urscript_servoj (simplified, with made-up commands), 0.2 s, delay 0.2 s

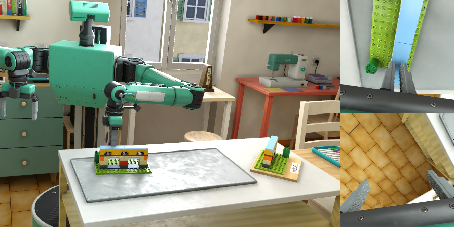R joints 102 25 -91 86 -79 94 -119, 636 -87 997, 0 1 -100, 0 100 1, 110. L joints 83 52 -78 107 87 -97 -17, 568 266 902, 0 1 -100, 95 32 0, 10. Torso joints 536. Base. Camera 2073 571 1514, -95 -6 -29, -9 99 9
right: servoj([1.7868, 0.4370, -1.5939, 1.4938, -1.3834, 1.6454, -2.0786])
right: rq_move(0)
left: servoj([1.4525, 0.9025, -1.3683, 1.8650, 1.5209, -1.6982, -0.2934])
left: rq_move(232)
set_torso([0.536])
set_base([0.000, 0.000, 0.0000])

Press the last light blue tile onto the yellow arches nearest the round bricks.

right: servoj([1.7933, 0.4376, -1.5905, 1.4949, -1.3787, 1.6509, -2.0772])
left: servoj([1.5430, 1.0470, -1.3432, 2.0417, 1.6410, -1.7510, -0.2449])
left: rq_move(68)
set_torso([0.532])
set_base([0.000, 0.000, 0.0007])
